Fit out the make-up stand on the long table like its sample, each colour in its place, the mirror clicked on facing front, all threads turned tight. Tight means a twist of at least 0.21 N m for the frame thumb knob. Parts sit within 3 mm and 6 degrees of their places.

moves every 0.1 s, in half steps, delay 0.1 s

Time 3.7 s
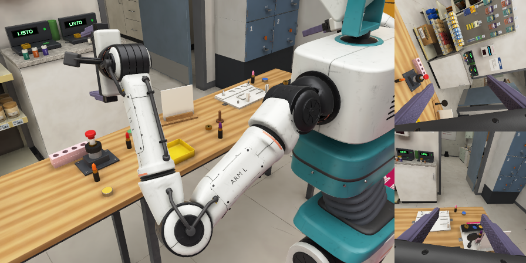C531 R620594600460541582590500544100e703602508 L432568442446527580496405530128e490609348

R542504543494538498497 L499518518516496471500
R544504537494536498500 L500516521517498469500
R543504531494536498500 L500516521517498469500
R541504526494534498500 L500516521516496471500
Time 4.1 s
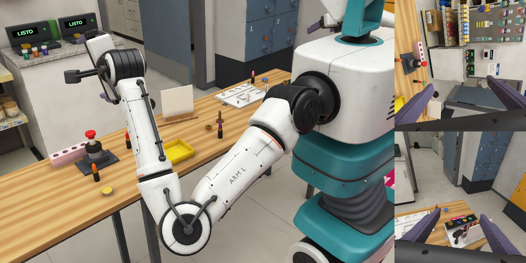C531 R631595611488546588599501514094e702587514 L432572447451529582470406515128e490610349

R536502518494530500496 L502516521517496469500
R528502512496524501500 L504516524515498469500
R519502507496516499500 L504516524515498469500
R511502505498508499500 L504516524515496469500
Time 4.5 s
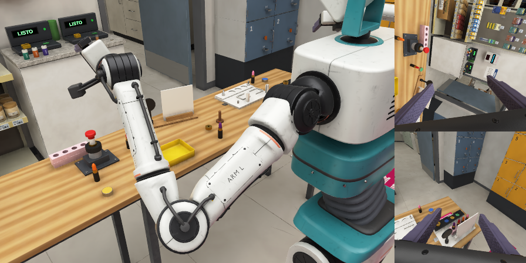C531 R638596615506550587600500493090e699570518 L433576452456530585448414503128e489610350

L506516524514496471500e499492496
L506514524512498470500e497490497
L506514524513498468500
L507514527513498468500
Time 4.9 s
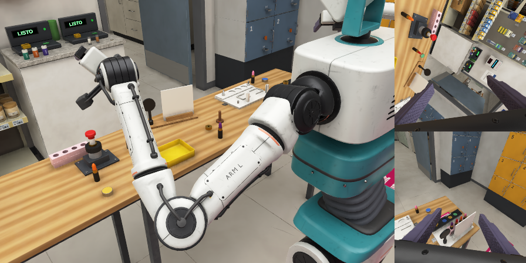C531 R639596615508550586600500490090e698567518 L434579458461530587429430493128e488609350

L509514527513498468500
L509514527513498468500
L509514529511496468500
L510514530511496468500
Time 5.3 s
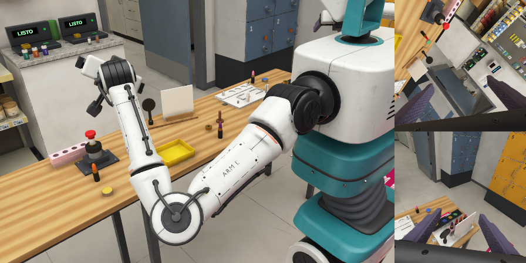C531 R639596615508550586600500491090e698567518 L436583464467531589414451485128e487608351

L511512528511498468500
L511512528511498468500
L512512530509498467500
L514510531509498467500
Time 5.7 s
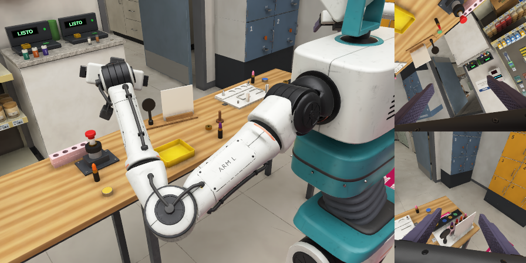C531 R639596615508550586600500491090e698567518 L438586471473531591405476480128e485605352

L516510531509498467500e489478501
L516510531509498467500e489474501
L515510529507498469500
L510506517503500480500
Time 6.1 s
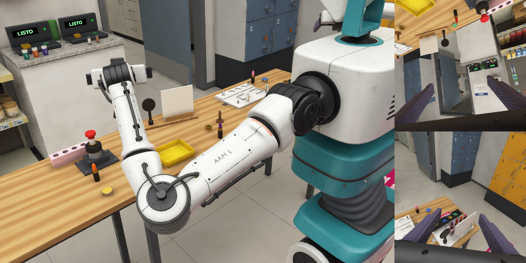C531 R639596615508550586600500491090e698567518 L441588477479531593403499478128e482600353

L503502505502500494500
hold
hold
L508504515504500487500
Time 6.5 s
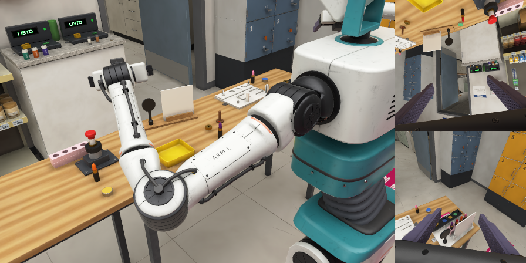C531 R639596615508550586600500491090e698567518 L442588479481531593403508477128e482598353

L517508530506498471500
R500500500 L520508534505498466500
L522508533505498466500
L520508532505498466500
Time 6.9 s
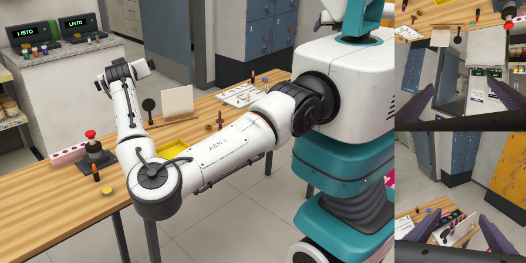C531 R639596615508550586600500491090e698567518 L446590485486531594407529477128e480593354

L520508532503498466500
L522508533503498466500
L526510534503500466500
L526508534501500465500
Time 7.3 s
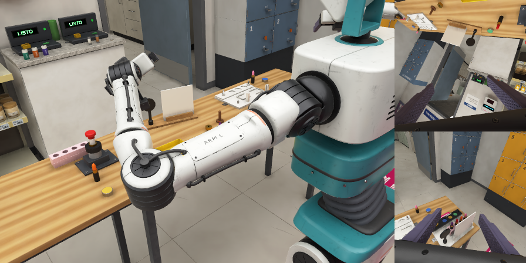C531 R639596615508550586600500491090e698567518 L451592493493531595419553477128e477591359

L526506534501498465500
L528506535501498467500
L530506533499498466500
L530506533499498466500
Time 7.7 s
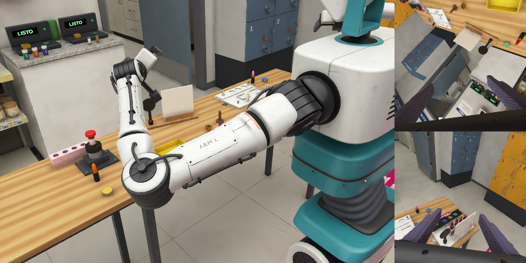C531 R639596615508550586600500491090e698567518 L457593500500531595436573476128e474599368

L530506533499500466500
L530506533497500466500
L532504534497498466500
L534504534497498466500
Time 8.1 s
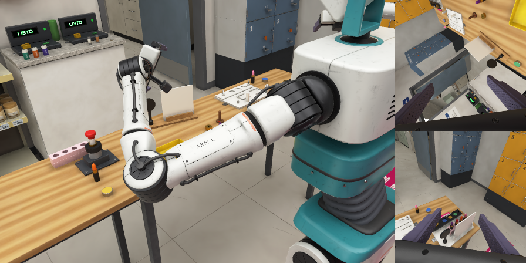C531 R639596615508550586600500491090e698567518 L463594508508532594458587474128e473604376

L535504532495498465500
L535504532495498465500
L535504532495498465500
L537504531493498467500
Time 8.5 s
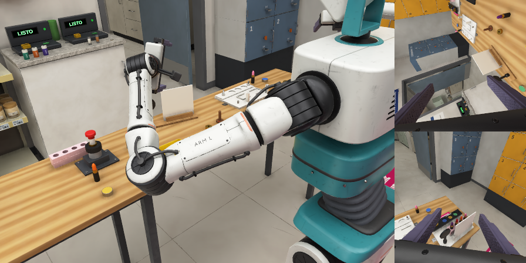C531 R639596615508550586600500491090e698567518 L471595516515532593483594470128e472607385

L537504531493498467500
L537502531491498466500
L540504530490498468500
L542504528490498468500
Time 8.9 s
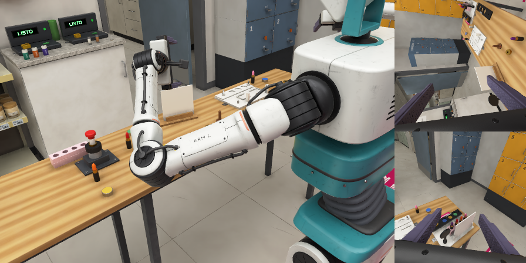C531 R639596615508550586600500491090e698567518 L479596522521533592506593465128e472609394

L542504528488496468500
L542504528488496468500
L542504528488496468500e503498534
L543504526486496469500
